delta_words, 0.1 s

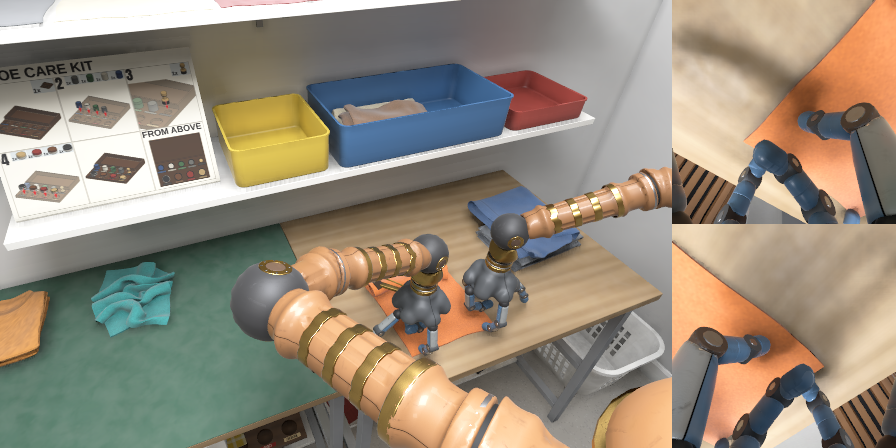R 379 899 723, -3 100 -1, 33 0 -94, 50, tips 0 -35 179, 139 0 161, 0 34 179, 22 0 137. L 205 897 655, 3 100 0, -33 1 94, 50, tips 0 35 178, 139 0 161, 0 -34 179, 22 0 137. Base. Camera 920, 0 64 77, 100 -1 0

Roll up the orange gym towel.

R down 2 open 1t500500500i500500500m500500500r500500500 L down 2 open 1i500500500m500500500r500500500 B500500500
